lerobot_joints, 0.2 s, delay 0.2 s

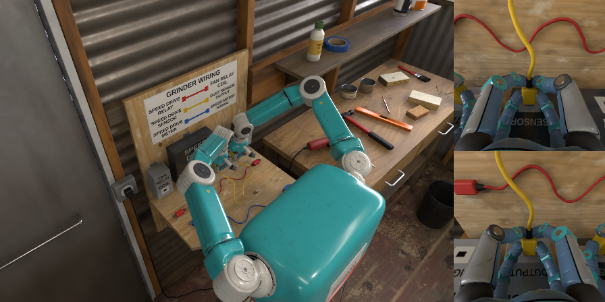R joints 110 51 -113 99 99 -55 23, 519 -196 950, 22 -1 -97, 73 67 16, 19, tips 0 -13 121, 13 0 122, 0 19 122, -20 0 122. L joints 108 5 -97 54 -76 69 -159, 523 -92 950, 23 -3 -97, -65 74 -17, 19, tips 0 13 122, 13 0 122, 0 -19 123, -20 0 123. Torso joints 429. Base. Camera -213 553 1964, 52 -51 -68, -70 -72 -1
{"right_j1.pos": 110.2, "right_j2.pos": 51.3, "right_j3.pos": -113.4, "right_j4.pos": 99.4, "right_j5.pos": 99.4, "right_j6.pos": -54.6, "right_j7.pos": 22.7, "right_grip.pos": 15, "right_thumb_x.pos": 0.0, "right_thumb_y.pos": -13.1, "right_thumb_z.pos": 121.5, "right_index_x.pos": 12.8, "right_index_y.pos": 0.0, "right_index_z.pos": 121.8, "right_middle_x.pos": 0.0, "right_middle_y.pos": 19.2, "right_middle_z.pos": 122.1, "right_ring_x.pos": -20.1, "right_ring_y.pos": 0.0, "right_ring_z.pos": 121.9, "left_j1.pos": 107.7, "left_j2.pos": 4.9, "left_j3.pos": -96.9, "left_j4.pos": 54.2, "left_j5.pos": -76.2, "left_j6.pos": 68.9, "left_j7.pos": -158.6, "left_grip.pos": 15, "left_thumb_x.pos": 0.0, "left_thumb_y.pos": 12.9, "left_thumb_z.pos": 121.7, "left_index_x.pos": 12.9, "left_index_y.pos": 0.0, "left_index_z.pos": 121.8, "left_middle_x.pos": 0.0, "left_middle_y.pos": -19.3, "left_middle_z.pos": 122.5, "left_ring_x.pos": -19.7, "left_ring_y.pos": 0.0, "left_ring_z.pos": 122.6, "t1.pos": 429.0, "forward.pos": 0.0, "left.pos": 0.0, "turn_left.pos": 0.0}

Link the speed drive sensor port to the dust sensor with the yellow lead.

{"right_j1.pos": 110.1, "right_j2.pos": 51.2, "right_j3.pos": -113.3, "right_j4.pos": 99.1, "right_j5.pos": 99.4, "right_j6.pos": -54.5, "right_j7.pos": 22.5, "right_grip.pos": 3, "right_thumb_x.pos": -1.0, "right_thumb_y.pos": -1.1, "right_thumb_z.pos": 114.5, "right_index_x.pos": -8.2, "right_index_y.pos": 3.0, "right_index_z.pos": 108.8, "right_middle_x.pos": -2.0, "right_middle_y.pos": -4.8, "right_middle_z.pos": 108.1, "right_ring_x.pos": 4.9, "right_ring_y.pos": 3.0, "right_ring_z.pos": 107.9, "left_j1.pos": 107.4, "left_j2.pos": 4.3, "left_j3.pos": -96.8, "left_j4.pos": 52.3, "left_j5.pos": -76.1, "left_j6.pos": 69.1, "left_j7.pos": -159.9, "left_grip.pos": 3, "left_thumb_x.pos": -1.0, "left_thumb_y.pos": -1.2, "left_thumb_z.pos": 113.6, "left_index_x.pos": -8.2, "left_index_y.pos": 0.0, "left_index_z.pos": 108.8, "left_middle_x.pos": -3.0, "left_middle_y.pos": 5.8, "left_middle_z.pos": 108.5, "left_ring_x.pos": 6.0, "left_ring_y.pos": 0.0, "left_ring_z.pos": 108.0, "t1.pos": 429.0, "forward.pos": 0.0, "left.pos": 0.0, "turn_left.pos": 0.0}
